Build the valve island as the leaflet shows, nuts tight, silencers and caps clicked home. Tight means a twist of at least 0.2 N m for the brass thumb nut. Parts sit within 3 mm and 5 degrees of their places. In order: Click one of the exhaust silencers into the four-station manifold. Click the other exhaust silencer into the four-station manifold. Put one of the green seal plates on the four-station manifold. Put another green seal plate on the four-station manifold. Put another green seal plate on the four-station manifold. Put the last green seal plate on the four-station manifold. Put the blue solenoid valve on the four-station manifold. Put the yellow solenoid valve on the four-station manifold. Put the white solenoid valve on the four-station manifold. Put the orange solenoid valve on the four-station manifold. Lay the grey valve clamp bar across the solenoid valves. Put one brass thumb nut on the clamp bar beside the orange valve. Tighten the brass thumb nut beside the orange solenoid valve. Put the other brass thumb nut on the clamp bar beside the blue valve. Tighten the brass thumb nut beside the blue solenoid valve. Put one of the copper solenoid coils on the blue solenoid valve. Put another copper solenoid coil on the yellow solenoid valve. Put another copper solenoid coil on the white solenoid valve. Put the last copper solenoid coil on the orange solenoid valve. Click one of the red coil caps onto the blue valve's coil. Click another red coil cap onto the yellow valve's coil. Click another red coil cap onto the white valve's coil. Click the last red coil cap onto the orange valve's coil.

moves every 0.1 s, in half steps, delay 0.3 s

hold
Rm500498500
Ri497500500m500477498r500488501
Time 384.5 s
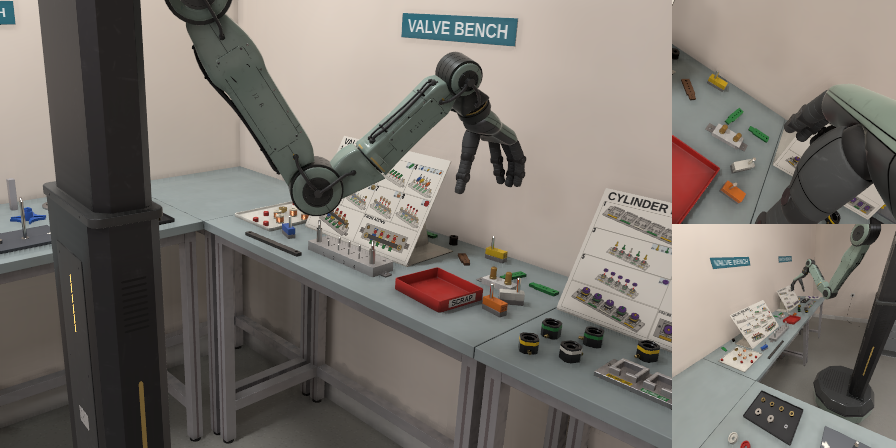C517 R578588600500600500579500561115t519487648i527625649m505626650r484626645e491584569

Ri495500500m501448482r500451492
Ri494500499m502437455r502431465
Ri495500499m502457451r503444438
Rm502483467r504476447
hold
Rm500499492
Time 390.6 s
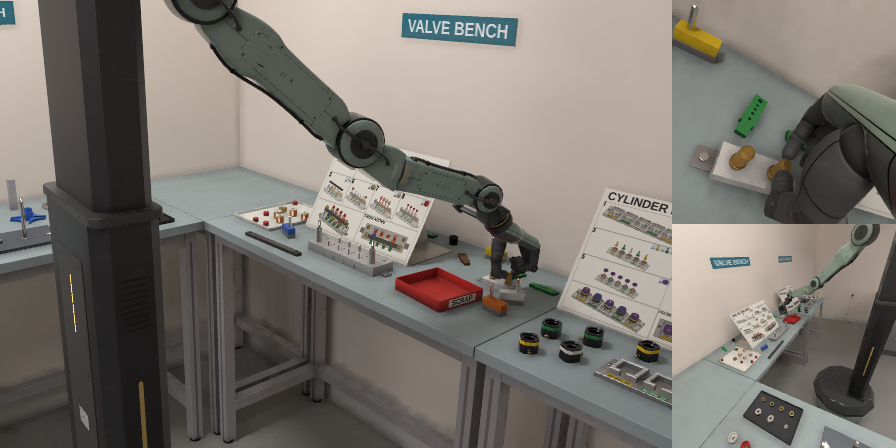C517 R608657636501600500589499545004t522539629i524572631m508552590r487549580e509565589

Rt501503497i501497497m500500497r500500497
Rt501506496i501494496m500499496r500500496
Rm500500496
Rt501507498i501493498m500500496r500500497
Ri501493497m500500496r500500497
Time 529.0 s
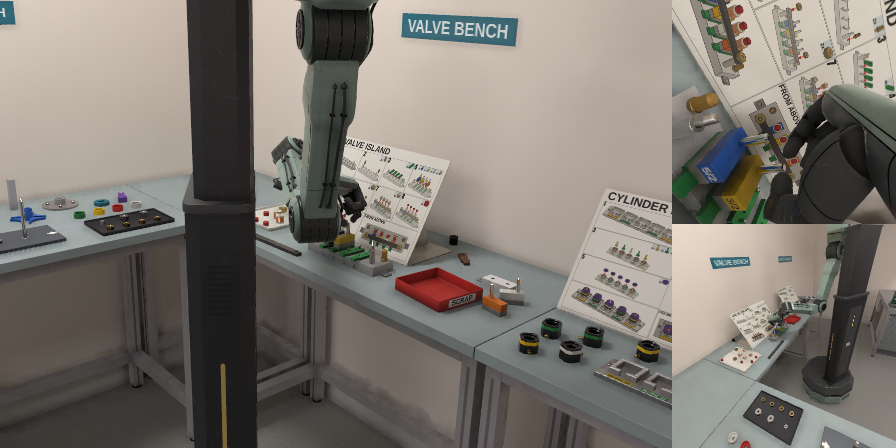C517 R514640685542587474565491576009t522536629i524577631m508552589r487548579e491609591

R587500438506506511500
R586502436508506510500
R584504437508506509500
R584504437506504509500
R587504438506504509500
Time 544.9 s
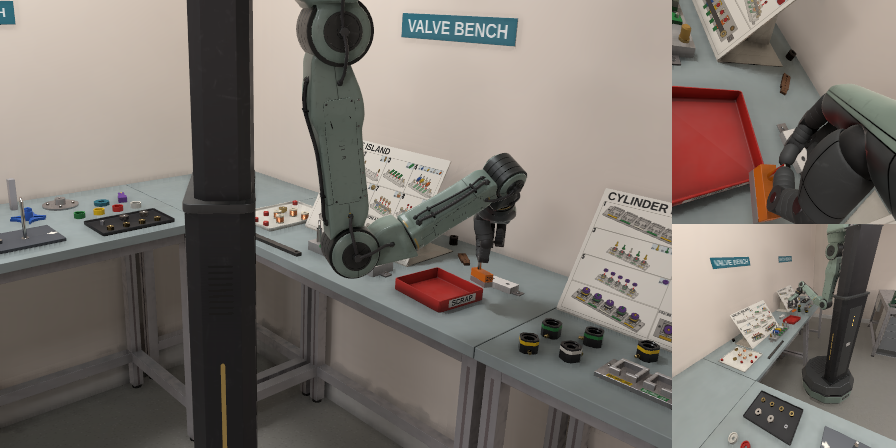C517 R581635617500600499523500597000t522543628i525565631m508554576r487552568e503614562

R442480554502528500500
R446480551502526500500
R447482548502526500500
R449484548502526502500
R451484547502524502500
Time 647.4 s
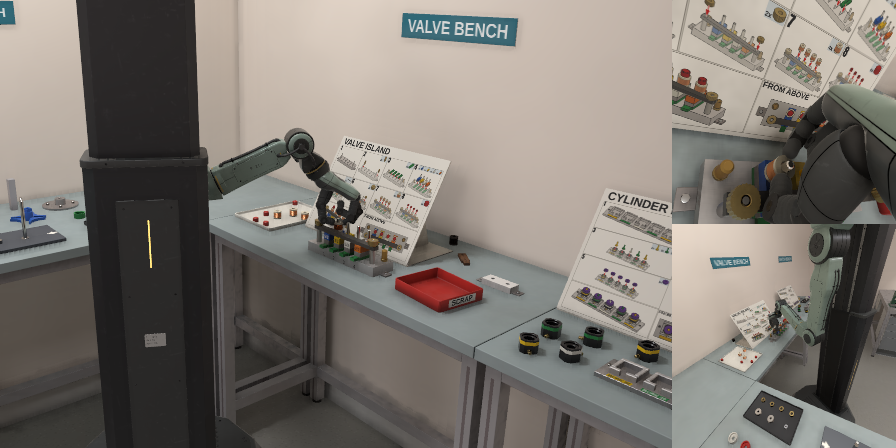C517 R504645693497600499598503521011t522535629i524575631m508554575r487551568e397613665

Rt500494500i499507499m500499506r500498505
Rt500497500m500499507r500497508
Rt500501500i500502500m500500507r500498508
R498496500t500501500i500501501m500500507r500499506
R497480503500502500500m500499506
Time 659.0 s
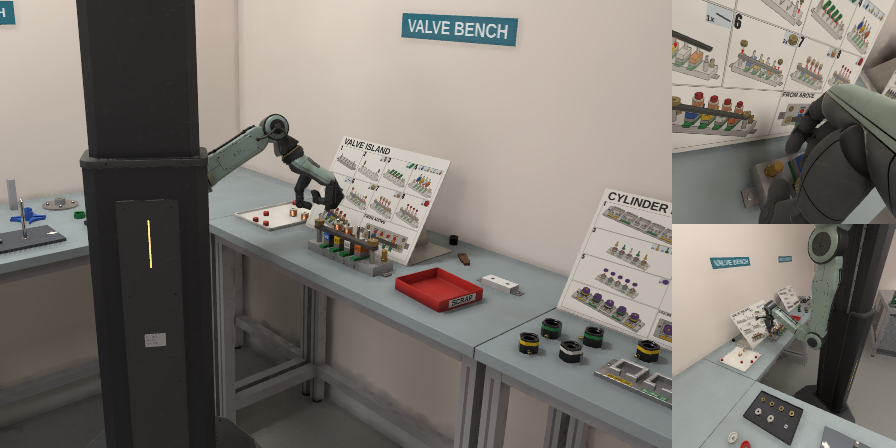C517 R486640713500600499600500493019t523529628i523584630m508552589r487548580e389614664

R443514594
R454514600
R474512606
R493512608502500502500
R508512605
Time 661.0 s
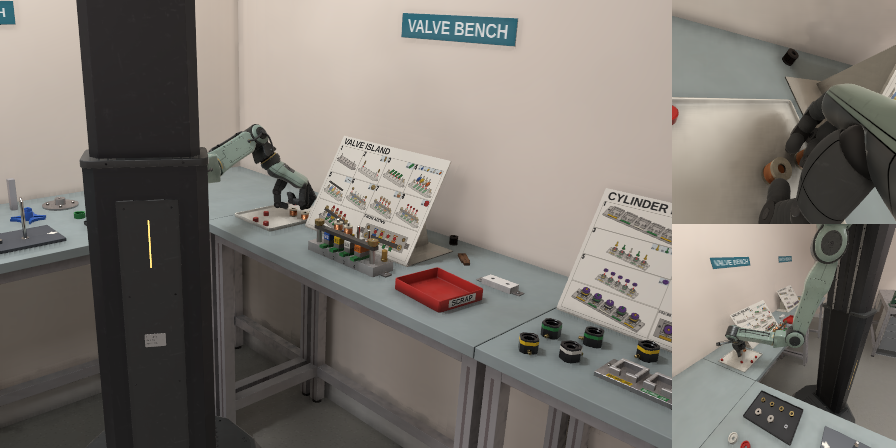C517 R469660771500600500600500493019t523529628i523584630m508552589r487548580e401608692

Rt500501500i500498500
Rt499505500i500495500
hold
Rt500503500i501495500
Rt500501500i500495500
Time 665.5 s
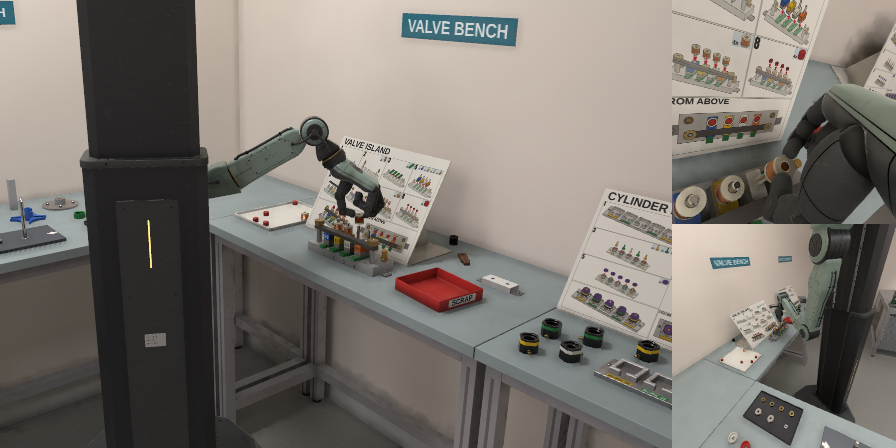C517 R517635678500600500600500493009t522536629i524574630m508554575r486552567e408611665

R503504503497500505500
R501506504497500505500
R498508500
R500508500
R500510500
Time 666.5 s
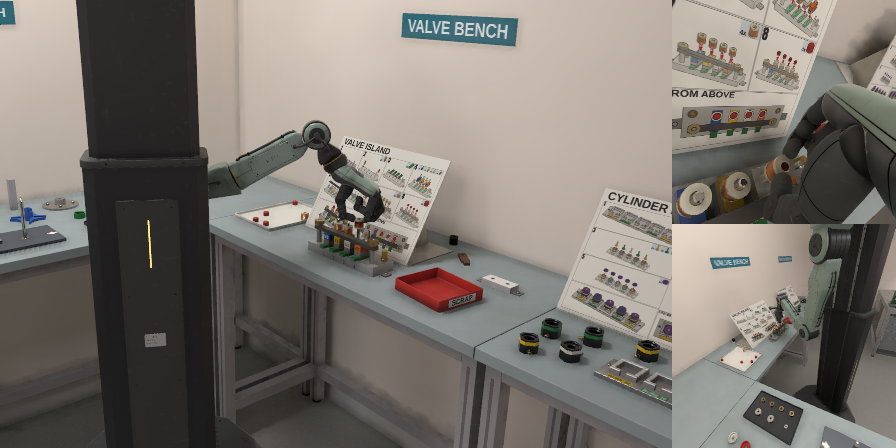C517 R517639678497600499600503493009t522536629i524574630m508554575r486552567e409611665

R500518500
R500512500
R500506500
hold
hold
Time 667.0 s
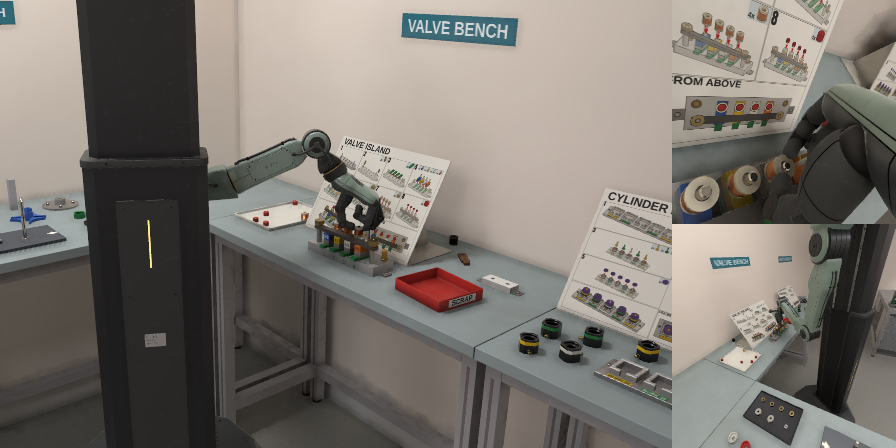C517 R517644678497600499600503493009t522536629i524574630m508554575r486552567e407612665

hold
Rt500502499i501497499
R500502500t501500500i500499500
Rt500499500i500501500
R500502500
Rt500499500i500501500
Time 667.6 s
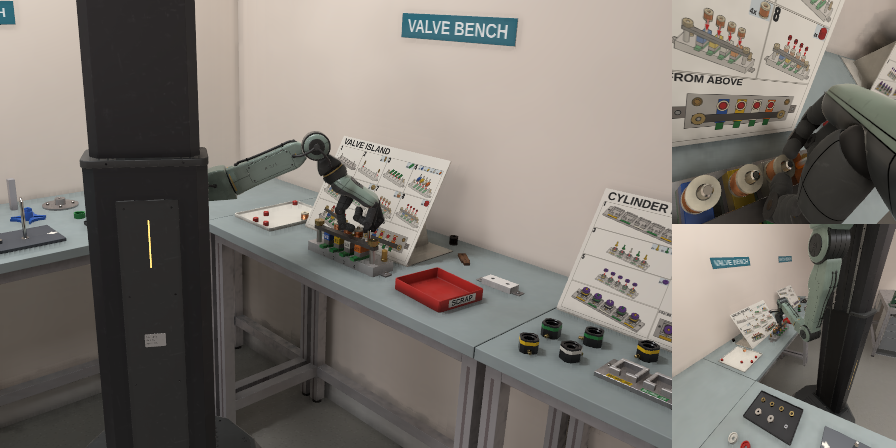C517 R517645678497600499600503493009t522536629i524574631m508554575r486552567e407612665

R500500500t500498500i500501500
Rt500494500i499505500m500500501r500500501
Rt500493500i499507499m500499506r500498505
Rt500497500m500499507r501497508
Rt500501500i500502500m500500507r501497508
R498496500m500500507r500499506
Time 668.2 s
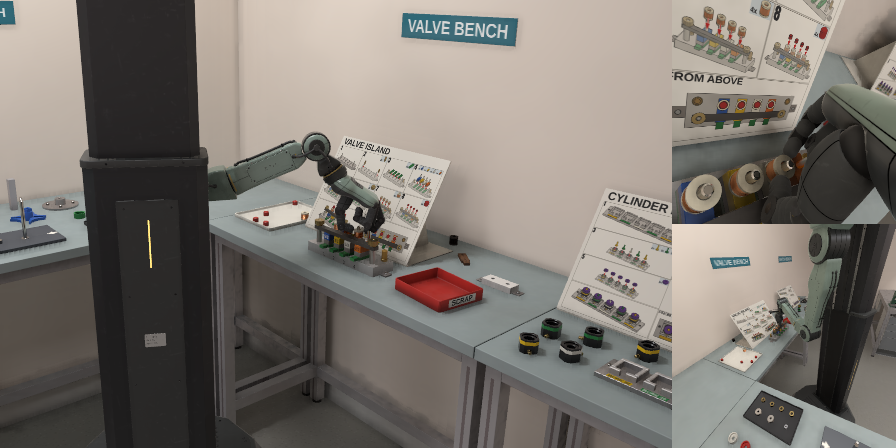C517 R517645678497600499600503493017t522530629i523579631m508554576r486552568e407612665

R498478500500496500500m500499506r500500504
R495460505500490500500m500499504r500500503
R485446524498480500500m500500502
R470442543496472501500
R458452562496468499500
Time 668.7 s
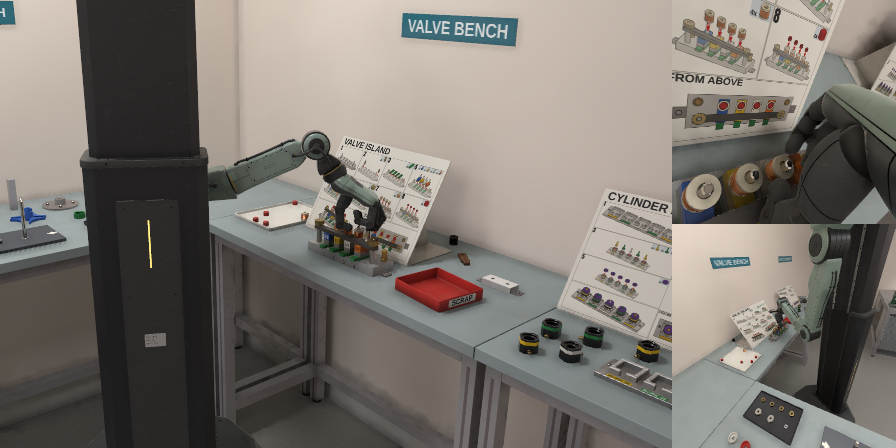C517 R517642678497600499600503496019t522530629i523583630m508552588r486549578e408612665

R447468577496466499500
R441482585496464499500
R439490587496464501500
R441494586498464500500
R441496586498464498500
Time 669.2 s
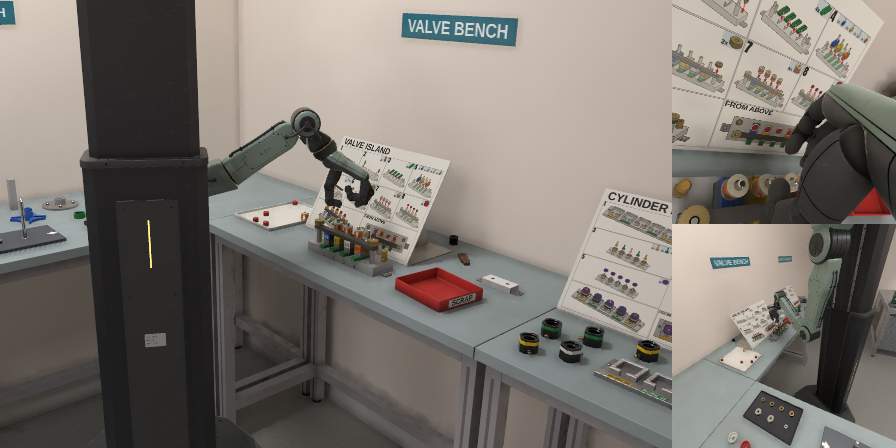C517 R507630693500600494597501523019t522530629i523583630m508553589r487549580e404612667

R439498587498464498500
R439496587498464498500
R437496587498464498500
R439496587498464498500
R441496586500464498500
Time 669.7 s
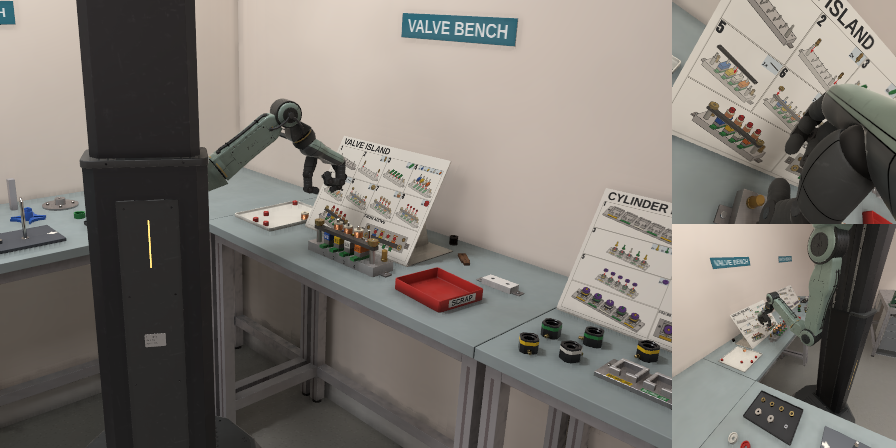C517 R491628717505599490584501554019t522530629i523583630m508553589r487549580e398613669

R446496590500464498500
R457496595500464498500
R474498596500464498500
R505502587500466498500
R532510573502468498500
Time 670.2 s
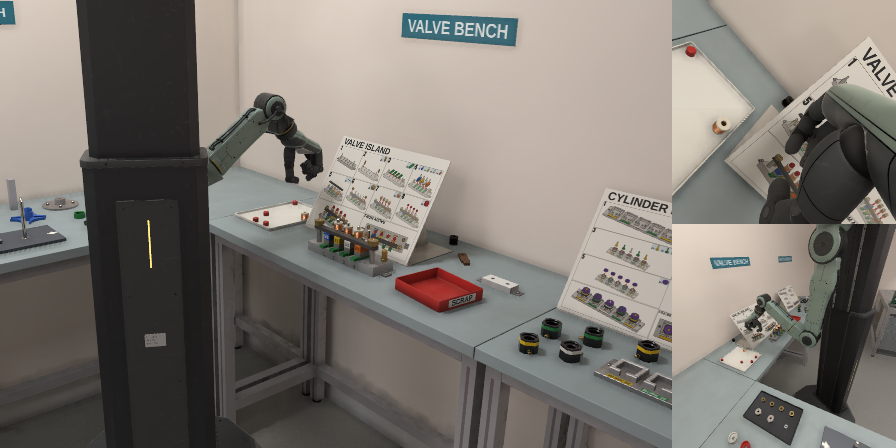C517 R475627741511599490561501579019t522530629i523583630m508553589r487549580e399612673

R542536552501468496500
R538562535501468496500
R523580522503468495500
R510588510503470495500
R504578501501476496500
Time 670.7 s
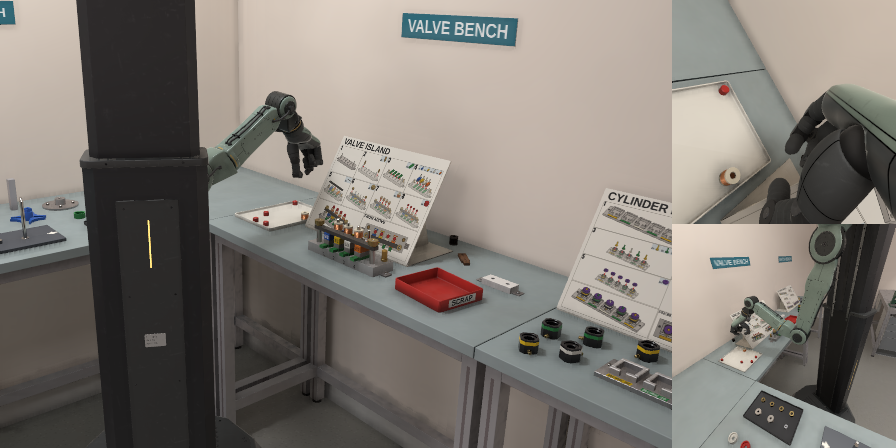C517 R480632761517598493533501594019t522530629i523583630m508553589r487549580e408610682

R502558498502482498500
R500532498502490500500
R500510500502496500500
hold
hold
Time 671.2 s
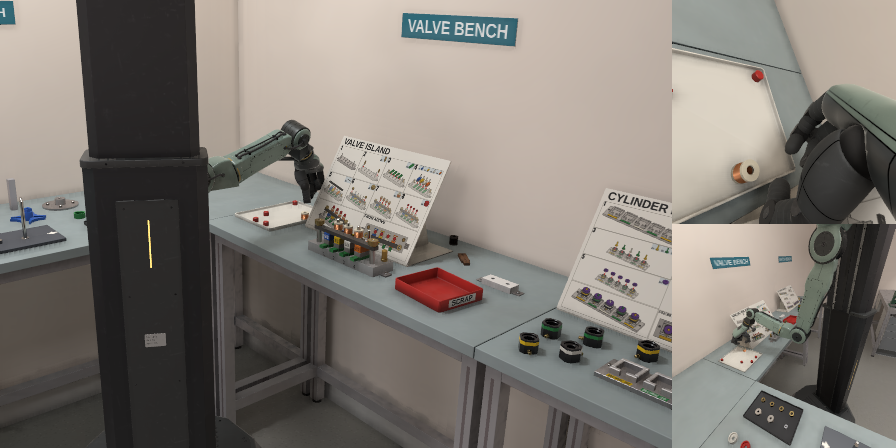C517 R483651763521598497511500599019t522530629i523582630m508553589r487549580e408610680

R487518499
R480536500
R482542500
R490538500
R498524500
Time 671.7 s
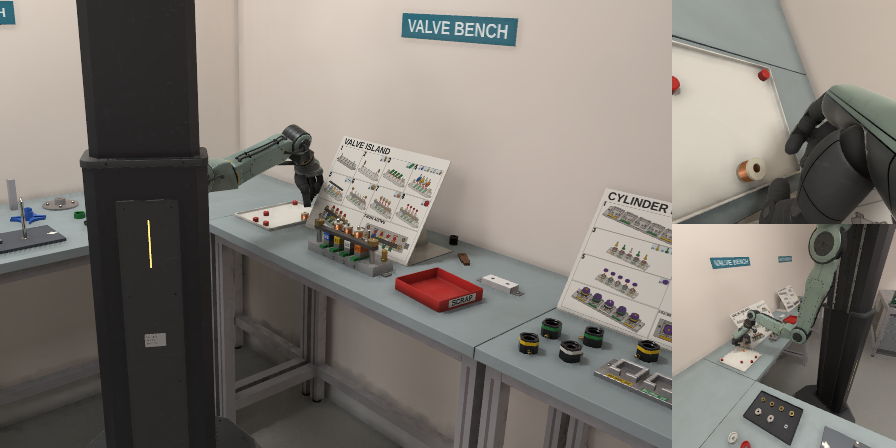C517 R481654763521598498510500600019t522530629i523582630m508553589r487549580e406611678

R500508500
hold
hold
Rt500503500i500497500
Rt500505500i501495500
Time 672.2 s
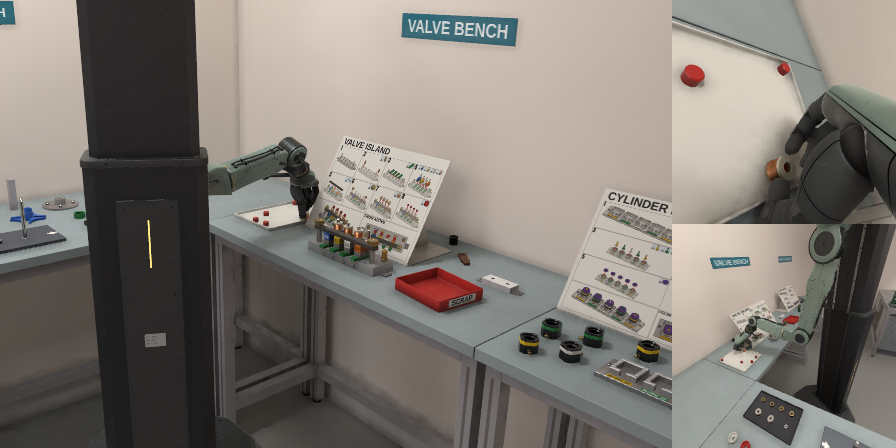C517 R479660763521598498510500600019t522530629i523582630m508553589r487549580e404611678

Ri501495500
Ri501495500
Rt500502500i500495500
Rt499500500i499500500
Rt500499499i500499499r500500499
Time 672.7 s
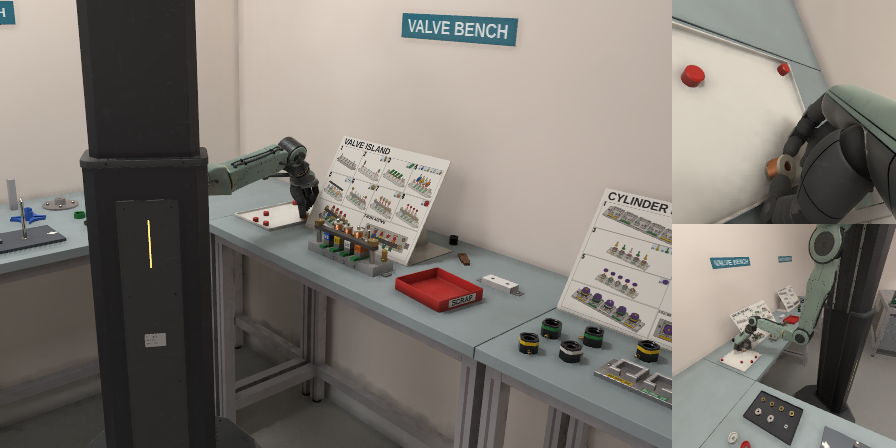C517 R479660763521598498510499600011t523535629i524577631m508553589r487549580e404611678

Rt501502498i501497498m500500497r500500497
Rt501504498i501495498m500500496r500500496
Rm500500496r500500496
Rt500505498i501494498m500500496r500500497
Rm500500496r500500497
Rt500505499m500500496r500501497
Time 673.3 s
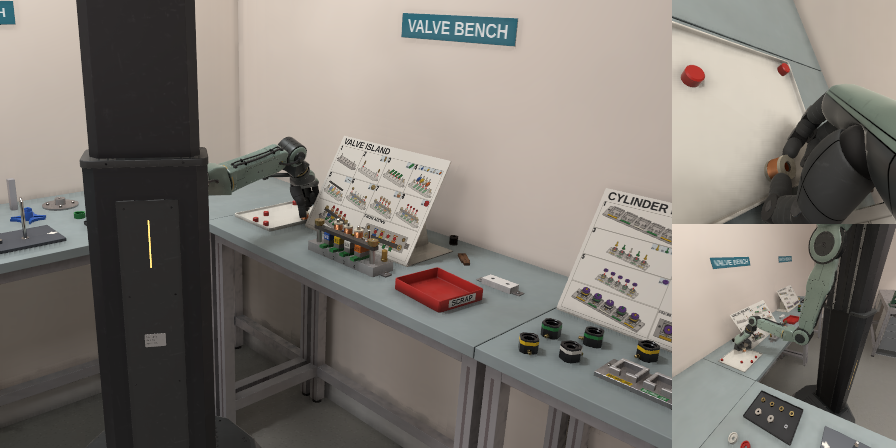C517 R479660763521598498510500600009t523535628i524575630m508553586r487549576e404611678

Rt500504499m500500496r500501497
Rm500500496r500501497
R500488500
R500470498500504500500m500501497r500501497
R492450493500510500500
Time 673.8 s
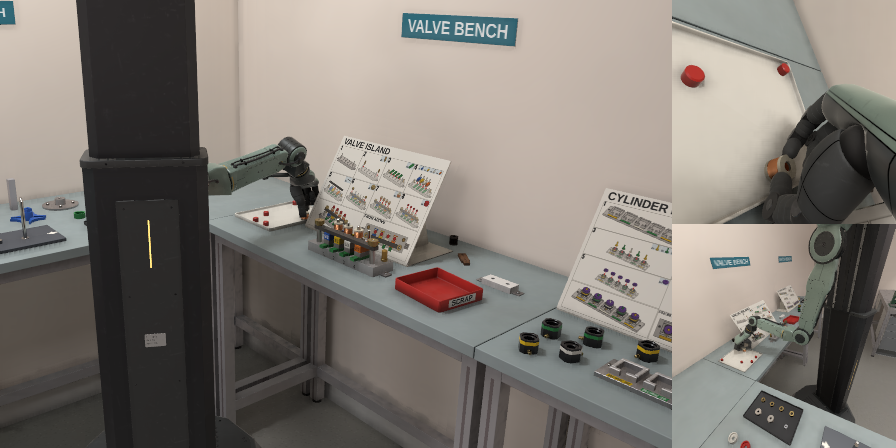C517 R479660763521598498510499600009t523536628i524575630m508553579r487550571e404611678

R480438484500514500500
R467444468500518500500
R453464451500520500500
R459482433500520500500
R486486417500520500500
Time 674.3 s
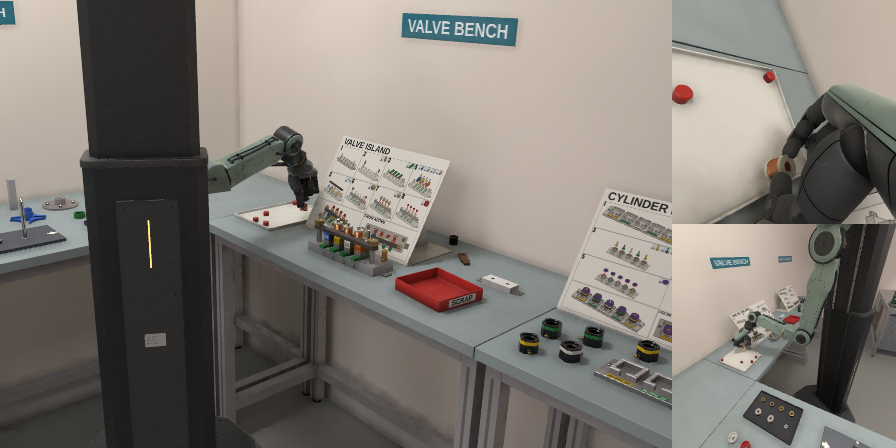C517 R477649760521598497518499598009t523536628i524575630m508554576r487551568e400612675

R517484410500522500500
R540482411498524500500
R555482414498524500500
R560482417498522498500
R562480417498522498500
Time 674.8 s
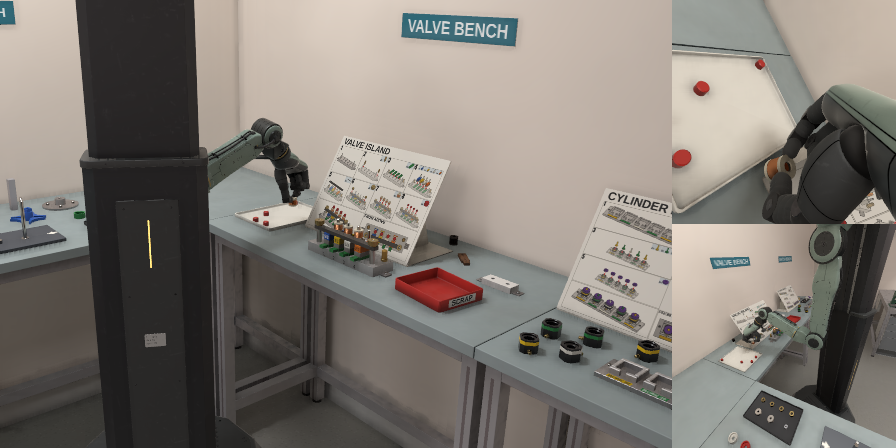C517 R473643740521598494538498593009t523536628i524575630m508554576r487551568e389614664

R562478417500524498500
R564478419500524498500
R564480419498524498500
R564480419498524498500
R564480419498524498500
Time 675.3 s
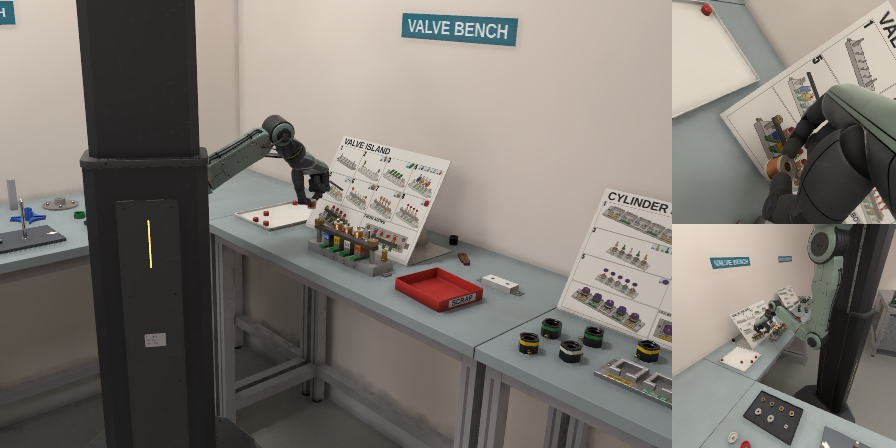C517 R489637717519598491557497582009t523536628i524575630m508554576r487551568e392614664

R564478419498524498500
R562478417498524498500
R564480417500524498500
R564482419500524498500
R561492421498524498500
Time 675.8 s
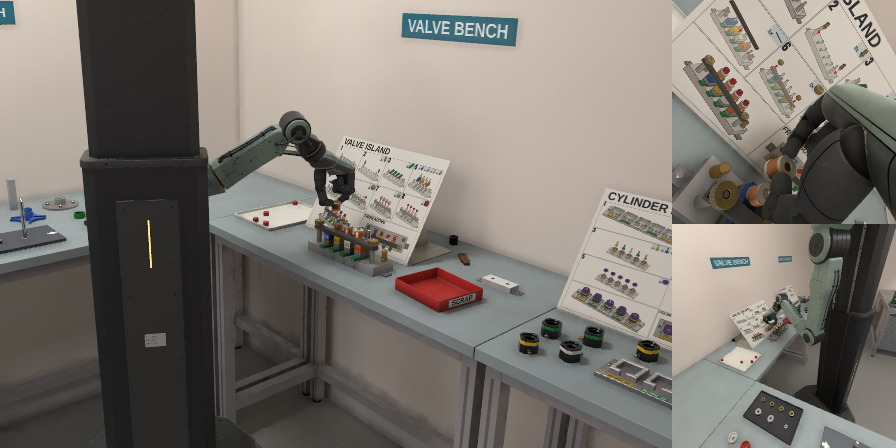C517 R506631694517598486573497568009t523536628i524575630m508554576r487551568e402613665

R558506426498522498500
R543522444500518498500
R524536470500514498500
R508534488498510498500
R502516498
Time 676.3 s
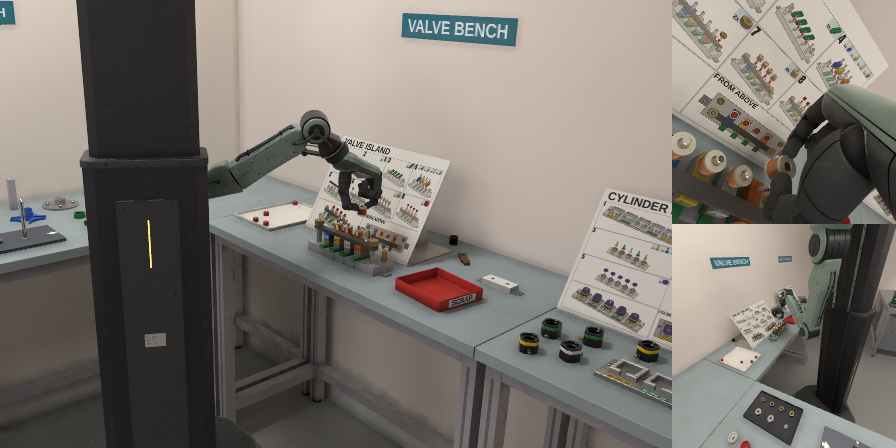C517 R522630673514597483586496550009t523536628i524575630m508554576r487551568e413610662

hold
R500500502500500498500
hold
hold
R500504500498500500500
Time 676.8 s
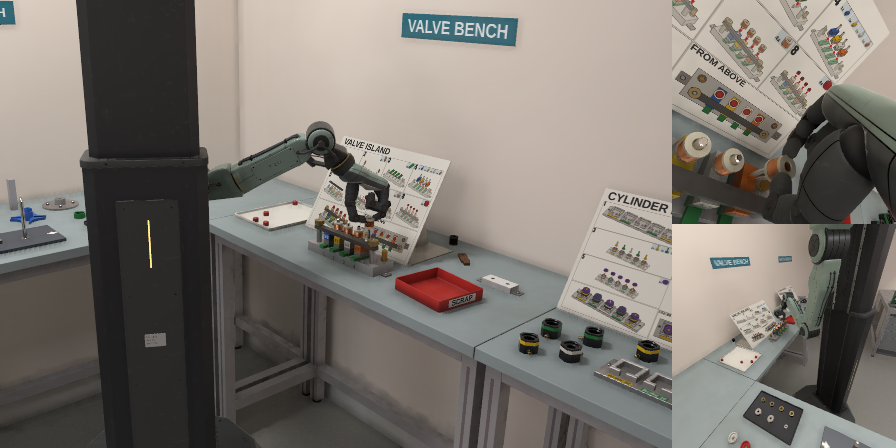C517 R524635670514597481589496545009t523536628i524575630m508554576r487551568e411611663

R500508502
R500508502
R500508500
R500508500
R500508500
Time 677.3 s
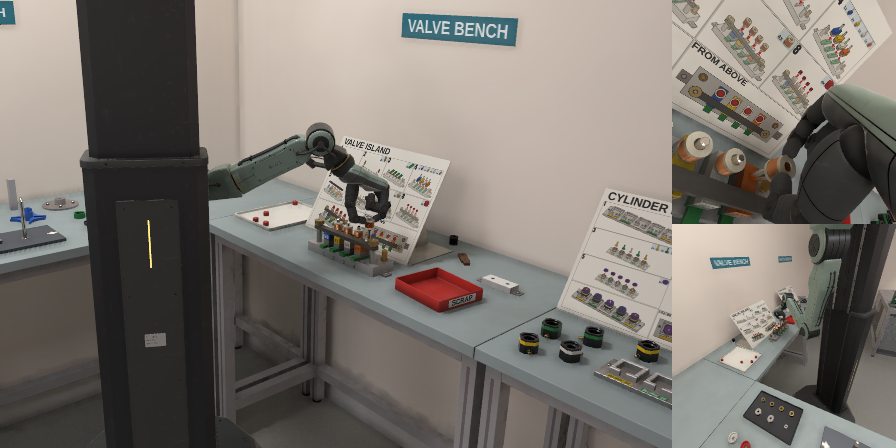C517 R524636671514597481589496545009t523536628i524575630m508554576r487551568e411611663

R500512500
R500518500
R500520500
R500520498
R498520498
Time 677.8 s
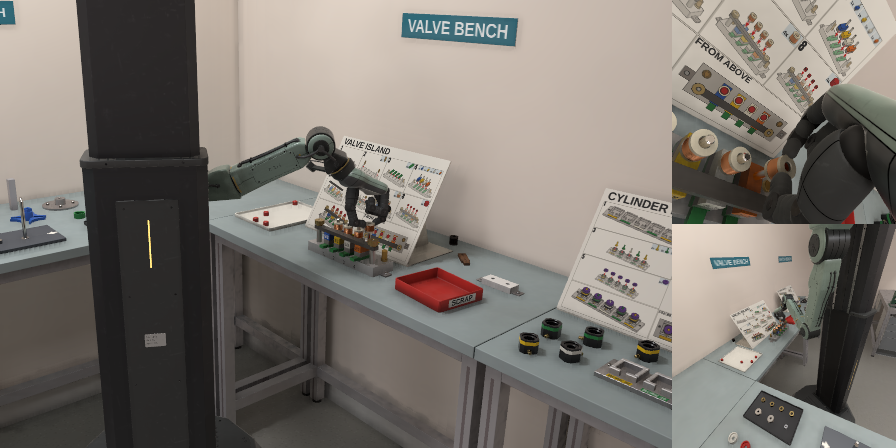C517 R524639671514597481589496545009t523536628i524575630m508554576r487551568e410611663

R498518500
R500512500
R500506500
R500502500
hold
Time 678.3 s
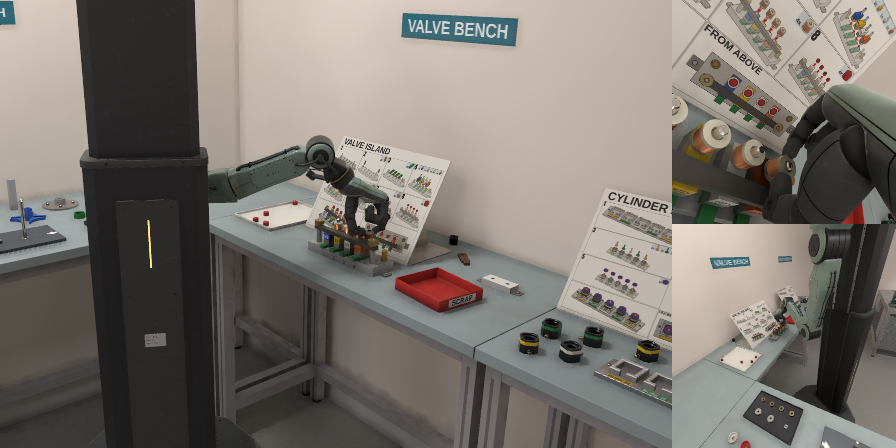C517 R524645671514597481589496545009t523536628i524575630m508554576r487551568e408611663

hold
R500500500t500503499i501495498r500501500
R500502500t500501500i500498500
Rt500499500i500501500r500499500
R500502500r500499500
Rt500499500
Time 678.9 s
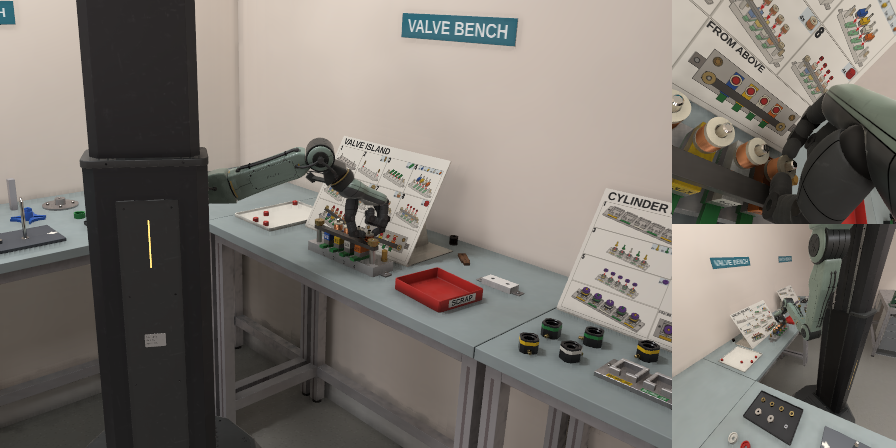C517 R524645671514597481589496545009t523536628i524575631m508554576r486552568e408611663

R500500500t500499500i500501500
Rt500496500i499503500
Rt500493502i499507500m500499504r500499503
Rt500496500m500499507r500499506
Rt500499500i500503500m500500507r500499506
R500496500t500503499i500498500m500500510r500499509
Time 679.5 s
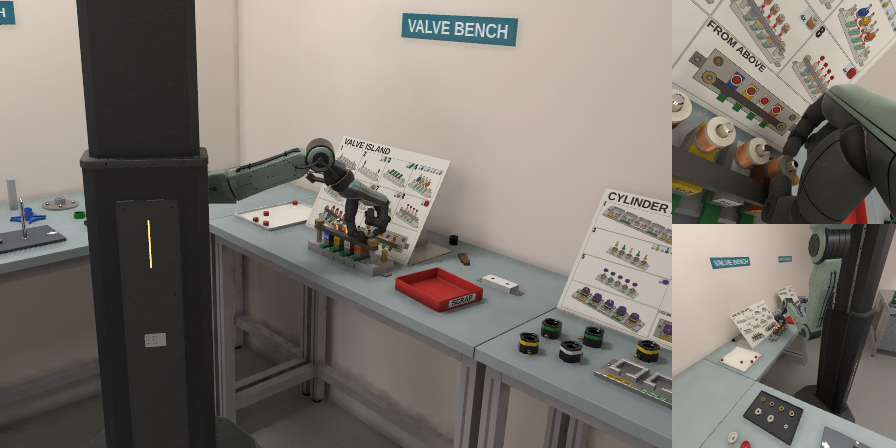C517 R524646671514597481589496545015t523532629i523578631m508554576r487550568e408611663

R498476502i500498499r500499506
R495456507t500506498i500494498m500499502r500500501
R479450527502500502500t500502500i500499500m500500501r500500501
R462454549505500503500t500502499i500497499m500500499r500500501
R445474569505500505500t500499501i500502501m499500501
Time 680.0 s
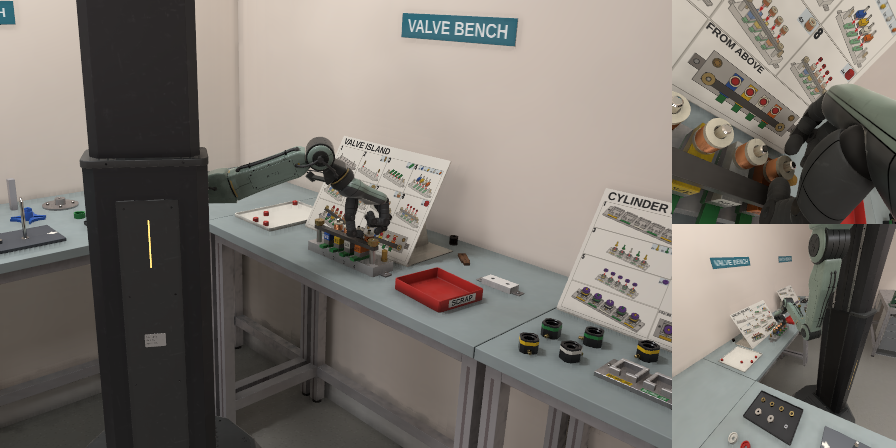C517 R524642671514597481589496545016t523531629i523581630m508553589r487548579e409611663

R436496581505500505500
R432512584503500505500m500500501
R432516584505500505500
R433518586505500505500
R434520584505500505500
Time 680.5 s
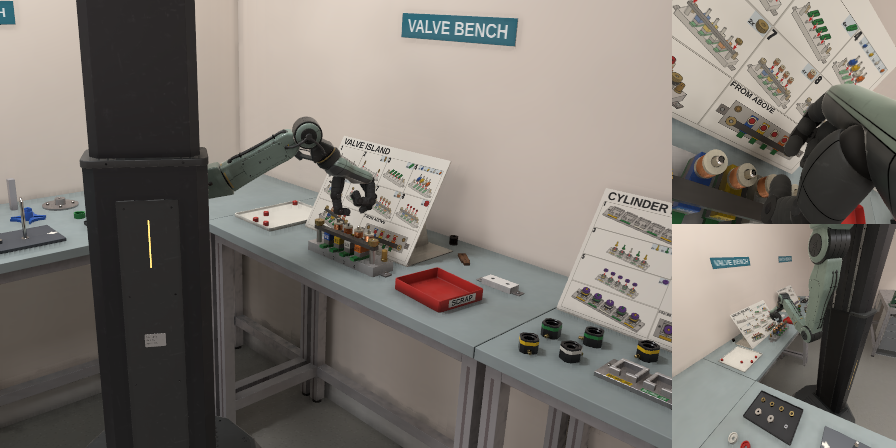C517 R511635688512598484589496545014t523533629i523580630m508552589r487548579e400613665

R434520584507500505500
R434520584507500505500
R432520584507500505500
R432520584
R434520584505500505500
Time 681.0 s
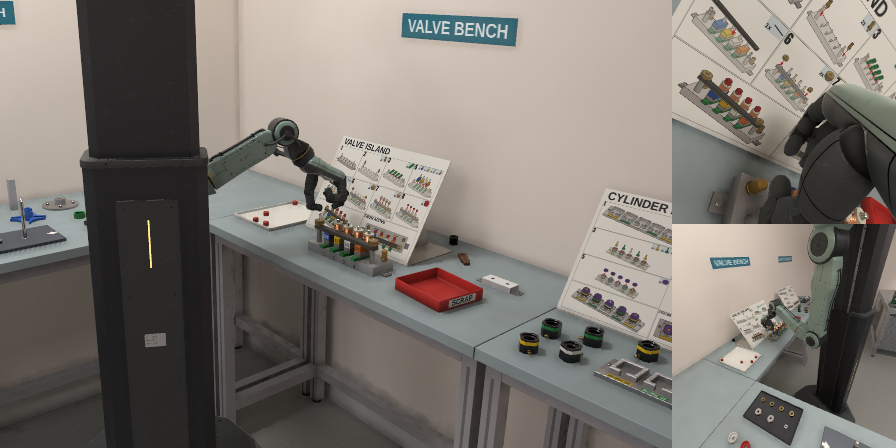C517 R492640712508599489590498544014t523533629i523580630m508552589r487548579e390614664

R435520586507500505500
R435520586507500505500
R434520584507500505500
R434518584507500505500
R434518584505500505500
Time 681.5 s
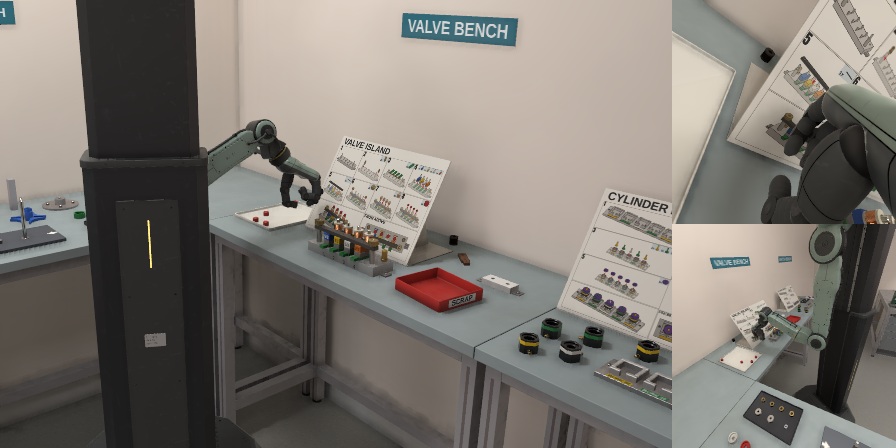C517 R474646735505600493590498544014t523533629i523580630m508552589r487548579e388614664

R436518581505500505500
R441518576507500505500
R450516564
R462512549505500503500
R479504527
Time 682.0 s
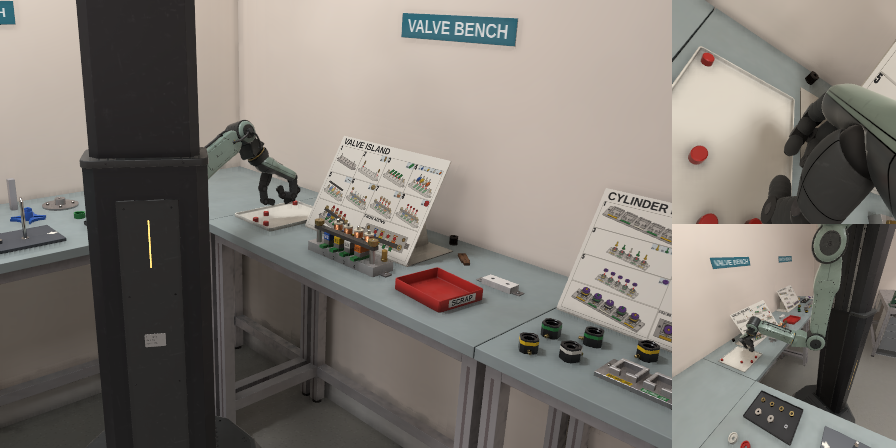C517 R456651759502600498590499543014t523533629i523580630m508552589r487548579e390613670

R493500508
hold
hold
R498518509
R494536518500498502500
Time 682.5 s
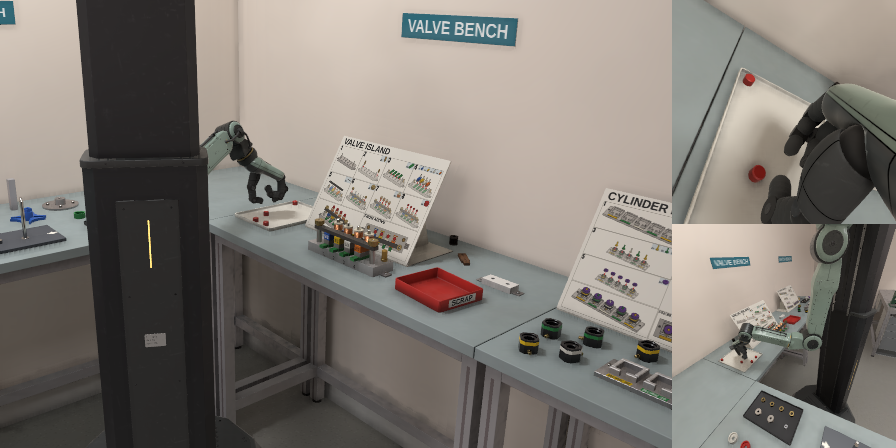C517 R449653768501600500590499543014t523533629i523580630m508552589r487548579e391613673

R495540513
R497536507
R498522500
hold
R500500500
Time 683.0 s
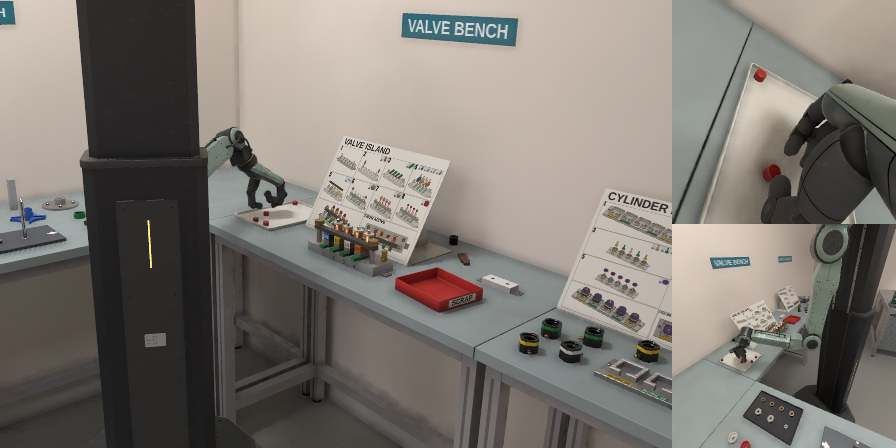C517 R448660770499600500590501543014t523533629i523580630m508552589r487548579e391613673

hold
Rt500502500i500498500
Rt500505500i500495500
hold
Ri501495500
Ri501495500
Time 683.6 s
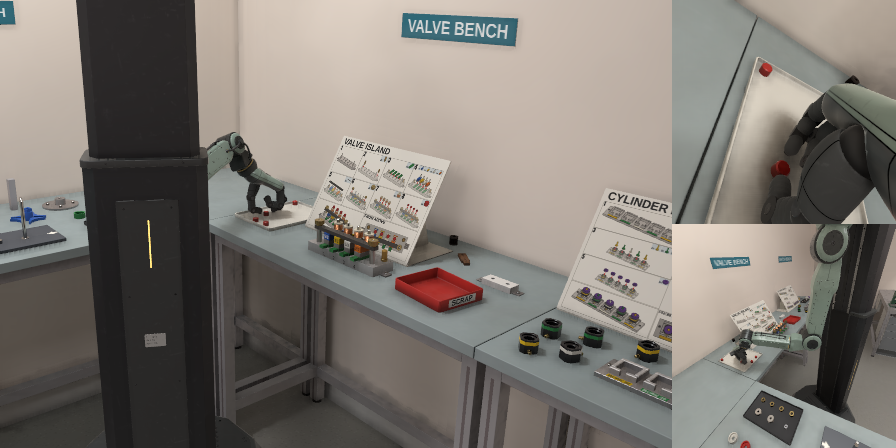C517 R448662770500600500590500543013t523534629i523579630m508552589r487548579e391613673

Rt500501500i501495500
Rt499502500i500495500
Rt500503500i500495500
Rt500500499i500498500
Rt500501498i500498498
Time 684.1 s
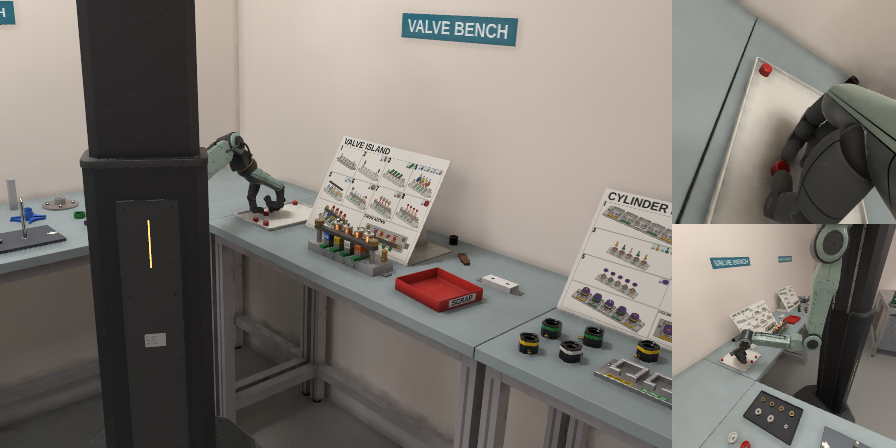C517 R448662770500600500590500543004t523539629i525571631m508552589r487548579e391613673

Rt501504497i501496497m500500497r500500497
Rt501506497i501495497m500500496r500500496
Rt501506498m500500496
Rm500500496r500500497
Rm500500496r500500497
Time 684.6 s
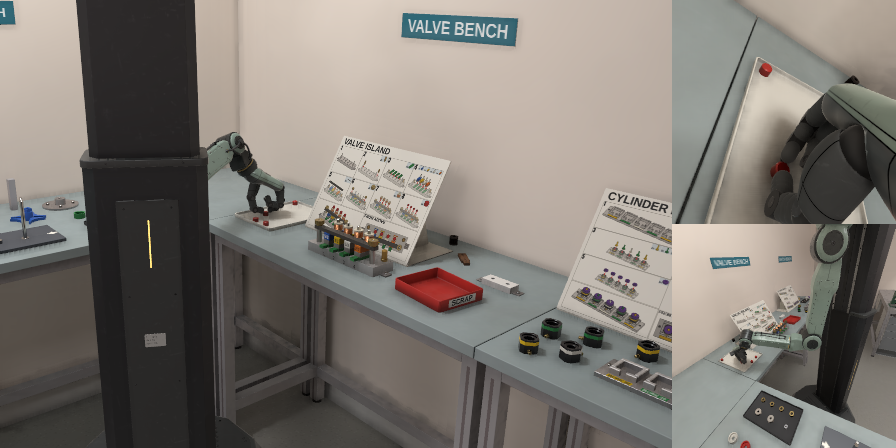C517 R448662770500600500590500543004t523538628i524569630m508553588r487549577e391613673

Rm500500496r500500497
Rm500500496r500501497
R500496500
R500480498m500500497r500501497
R503462495
